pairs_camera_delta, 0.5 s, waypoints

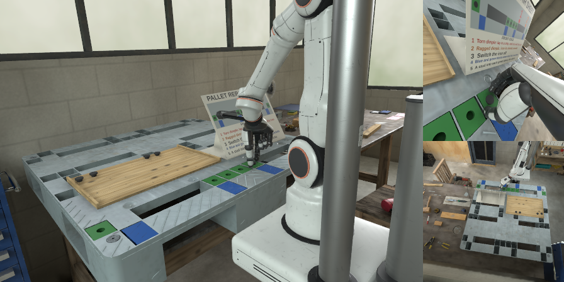R 164 73 1130, 6 96 28, 31 -29 91, 46, tips 22 33 177, 34 97 178, 9 101 178, -14 58 92, -30 55 84. Base. Camera 1396, -6 -96 -28

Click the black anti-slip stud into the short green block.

position x=-2 y=-13 z=-3 rotation rx=+0.0 ry=+0.5 rz=+0.2 grip=-1 thumb thumb_x=+0 thumb_y=+1 thumb_z=+1 index index_x=+0 index_y=+1 index_z=+1 middle middle_x=+0 middle_y=-2 middle_z=+0 ring ring_x=+0 ring_y=+0 ring_z=-1 little little_x=+0 little_y=+1 little_z=+0 | base forward=+0 left=+0 turn_left=+0.0
